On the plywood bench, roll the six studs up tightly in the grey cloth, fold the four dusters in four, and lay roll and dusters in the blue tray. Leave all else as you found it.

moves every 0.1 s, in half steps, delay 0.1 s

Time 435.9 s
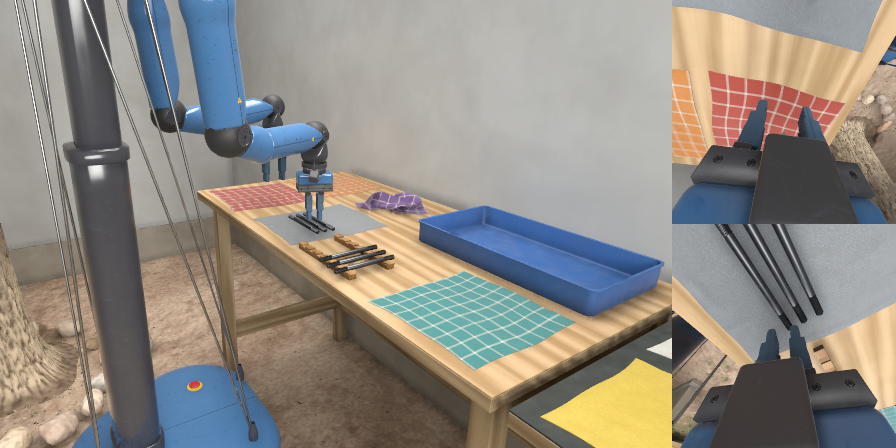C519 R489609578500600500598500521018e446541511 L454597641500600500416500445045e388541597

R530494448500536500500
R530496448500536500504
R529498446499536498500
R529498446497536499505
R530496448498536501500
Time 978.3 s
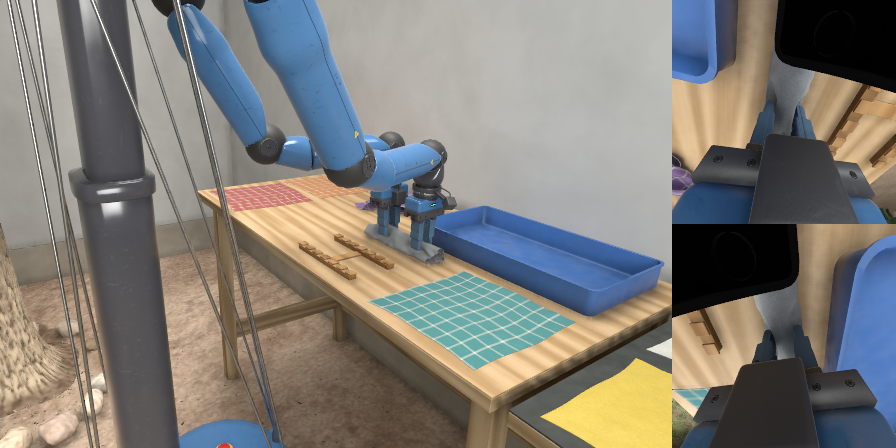C519 R558614539498600503579500561027e509547475 L540613563503600497421501439027e462550540

L500498500
hold
R500498500500500500503 L500500500500500500503
hold
hold
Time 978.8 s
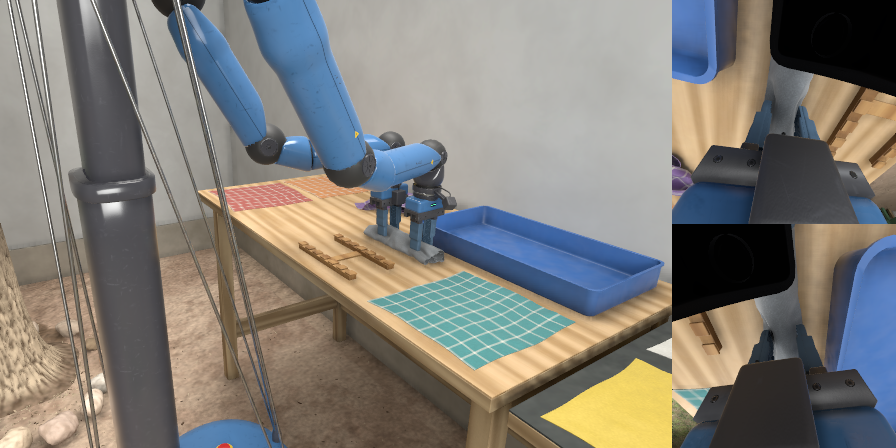C519 R558614539498600503579500561034e509547475 L540613563503600497421501439034e462550540

L500498500
R500498500 L500496500
R500494500 L500494500
R500492500500500500504 L498492501500500500504
R497492499 L498490501
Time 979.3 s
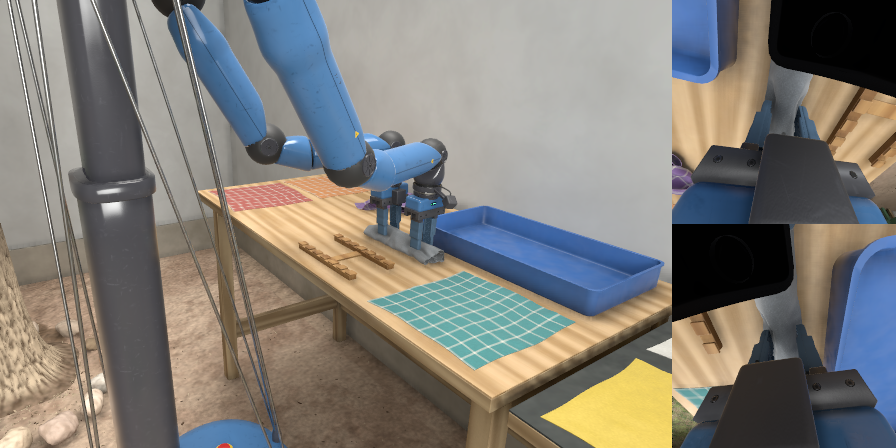C519 R558613539498600503579500561034e509547475 L540612563503600497421501439034e462550540

R497490499500502500506 L497490499500500500506
R497486499 L499488498
R497484497500500500508 L497484497500500500508
R497482497 L495480498
R497478497 L494480496
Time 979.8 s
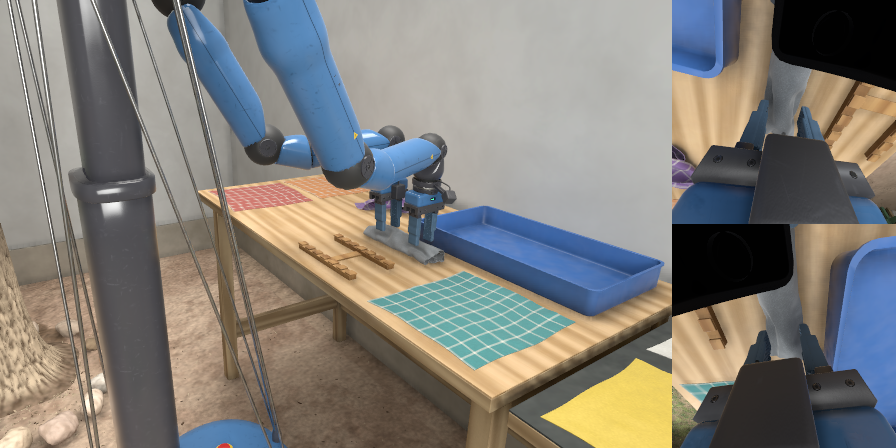C519 R557609538498600503579500561042e509547474 L539609562503600497421501439042e461550540

R495478498 L494480496
R494478496500500500505 L496478495501500502505
R494478496 L496476495
R494478496 L495478498
R494480496 L494480496
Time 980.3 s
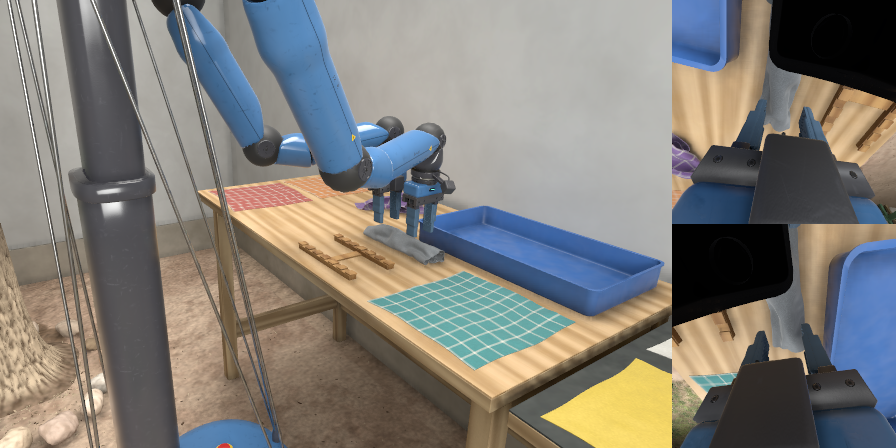C519 R556603537499600503579499561047e508548473 L538603561502600498421500439047e460551539

R494480496500500500503 L494480496498500501503
R495482498 L497482497
R497486497 L497486499
R497492499 L497490499
hold
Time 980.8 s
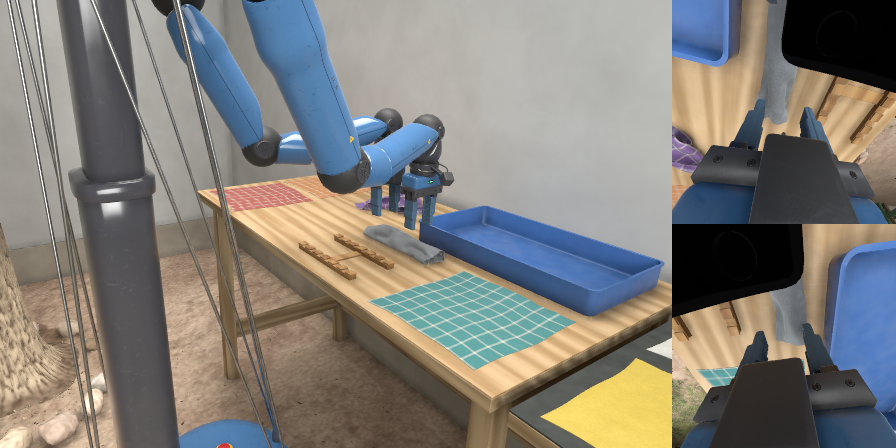C519 R555599537499600503579499561050e507549472 L537598561502600497420500439050e460551539

R500498500
hold
hold
hold
hold
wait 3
